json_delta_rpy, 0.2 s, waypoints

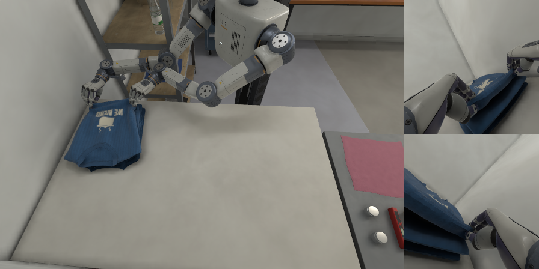R 789 -290 869, 63 36 -69, 53 45 72, 0, tips 21 47 122, 23 63 128, 4 48 123, -12 47 122, -28 49 109. L 622 -167 880, 71 5 -70, -65 -33 -68, 2, tips 13 -31 123, 22 -48 125, 2 -48 126, -12 -47 121, -28 -87 110. Base. Camera 746 607 1641, -31 -44 -84, -79 61 -2

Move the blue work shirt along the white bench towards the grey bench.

{"right": {"position": {"x": 0.0, "y": 0.0, "z": -2.0}, "rotation": {"roll": 0.2, "pitch": -0.1, "yaw": 0.4}, "thumb": {"thumb_x": -3.0, "thumb_y": 6.1, "thumb_z": -4.0}, "index": {"index_x": -2.0, "index_y": -13.0, "index_z": -5.0}, "middle": {"middle_x": 0.0, "middle_y": 9.0, "middle_z": 1.0}, "ring": {"ring_x": -1.0, "ring_y": 11.0, "ring_z": 1.0}, "little": {"little_x": -3.0, "little_y": 11.0, "little_z": 2.0}}, "left": {"position": {"x": -1.2, "y": -1.6, "z": -2.0}, "rotation": {"roll": -0.5, "pitch": 0.2, "yaw": -0.8}, "grip": 0.00, "thumb": {"thumb_x": 3.1, "thumb_y": -15.0, "thumb_z": -4.0}, "index": {"index_x": -1.0, "index_y": 0.0, "index_z": -1.0}, "middle": {"middle_x": 1.0, "middle_y": -4.0, "middle_z": -1.0}, "ring": {"ring_x": -2.0, "ring_y": -15.0, "ring_z": 3.0}, "little": {"little_x": 1.0, "little_y": 1.0, "little_z": 0.0}}}
